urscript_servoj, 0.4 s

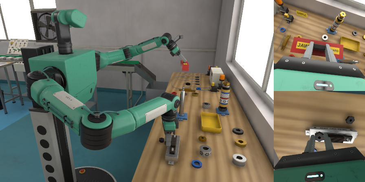R joints 80 31 -86 91 -99 88 -133, 626 -130 909, 1 0 -100, -22 98 0, 27. L joints 83 74 -62 95 71 -72 -154, 675 546 1166, 68 8 -73, 11 -99 0, 35. Torso joints 631. Base. Camera 680 -935 1467, -23 91 -35, 97 24 -1
servoj([1.3971, 0.5484, -1.5078, 1.5939, -1.7292, 1.5384, -2.3225]) # right
rq_move(192) # right
servoj([1.4570, 1.2880, -1.0882, 1.6517, 1.2373, -1.2615, -2.6830]) # left
rq_move(174) # left
set_torso([0.631])
set_base([0.000, 0.000, 0.0000])

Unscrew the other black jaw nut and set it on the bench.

servoj([1.3415, 0.5922, -1.4779, 1.7258, -1.7683, 1.5571, -1.4814]) # right
rq_move(255) # right
rq_move(197) # left
